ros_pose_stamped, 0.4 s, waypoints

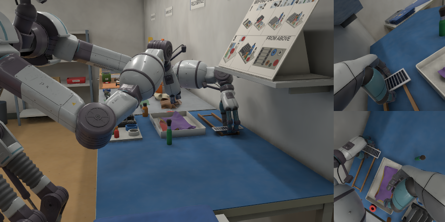R 651 285 196, -10 90 -43, 28 -39 -88, 28, tips 21 34 153, 30 82 155, 6 82 155. L 902 277 30, 2 -2 -100, -34 94 -2, 48, tips 21 -24 153, 30 -92 155, 6 -93 154. Base. Camera 847 -1097 455, -16 96 -25, 99 16 -2
right_pose: {position: {x: 0.6506, y: 0.2850, z: 0.1960}, orientation: {x: -0.833, y: -0.144, z: -0.035, w: 0.533}}
right_gripper: {position: 0.0277}
right_thumb: {thumb_x: 0.0212, thumb_y: 0.0339, thumb_z: 0.1532}
right_index: {index_x: 0.0299, index_y: 0.0821, index_z: 0.1546}
right_middle: {middle_x: 0.0059, middle_y: 0.0820, middle_z: 0.1547}
left_pose: {position: {x: 0.9025, y: 0.2766, z: 0.0297}, orientation: {x: -0.174, y: 0.985, z: -0.010, w: 0.006}}
left_gripper: {position: 0.0483}
left_thumb: {thumb_x: 0.0213, thumb_y: -0.0236, thumb_z: 0.1532}
left_index: {index_x: 0.0301, index_y: -0.0918, index_z: 0.1550}
left_middle: {middle_x: 0.0057, middle_y: -0.0927, middle_z: 0.1543}
base: {forward: 0.0000, left: 0.0000, turn_left: 0.000}

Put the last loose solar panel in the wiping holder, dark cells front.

right_pose: {position: {x: 0.6506, y: 0.2850, z: 0.1959}, orientation: {x: -0.833, y: -0.144, z: -0.035, w: 0.533}}
right_gripper: {position: 0.0272}
right_thumb: {thumb_x: 0.0214, thumb_y: 0.0343, thumb_z: 0.1532}
right_index: {index_x: 0.0294, index_y: 0.0814, index_z: 0.1547}
right_middle: {middle_x: 0.0055, middle_y: 0.0814, middle_z: 0.1547}
left_pose: {position: {x: 0.8082, y: 0.3498, z: 0.1228}, orientation: {x: -0.158, y: 0.982, z: -0.090, w: 0.050}}
left_gripper: {position: 0.0332}
left_thumb: {thumb_x: 0.0233, thumb_y: -0.0286, thumb_z: 0.1522}
left_index: {index_x: 0.0301, index_y: -0.0881, index_z: 0.1546}
left_middle: {middle_x: 0.0057, middle_y: -0.0915, middle_z: 0.1541}
base: {forward: 0.0001, left: 0.0002, turn_left: 0.000}
